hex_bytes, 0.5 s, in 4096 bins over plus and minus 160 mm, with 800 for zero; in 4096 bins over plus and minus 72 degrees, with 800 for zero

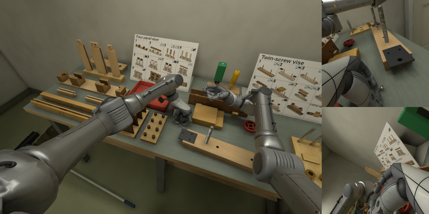R 208 485 555, -95 -14 -29, -30 4 95, 6, tips 17 34 122, 19 67 124, 6 47 80, -11 43 71. L 105 666 509, -8 96 -28, -96 0 28, 6, tips 17 -35 122, 19 -67 123, 7 -47 80, -11 -43 71. Base. Head 11 46. Camera 1469, 0 72 69, 100 0 0

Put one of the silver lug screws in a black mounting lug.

800800800800800800F038008008008008008008008008008008008008037F97EA800800800FF581479C807813869805800800800800800800800800800800800
